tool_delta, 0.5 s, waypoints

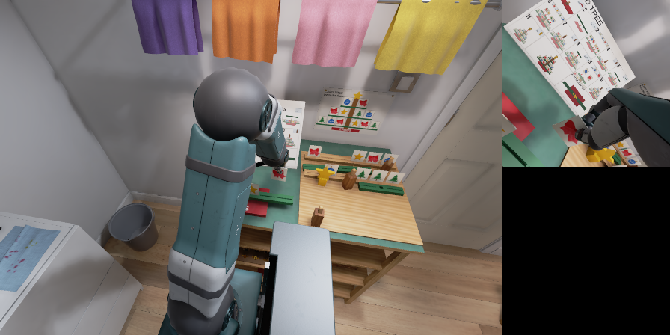R 108 648 593, 22 97 3, 13 -6 99, 0, tips 15 39 124, 20 50 125, 5 50 125. Base. Head -80 47. Camera 1650, 0 73 68, 100 0 0

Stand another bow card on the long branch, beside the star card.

R540449521501501496500t501513495i500492496m500496498 B500500500
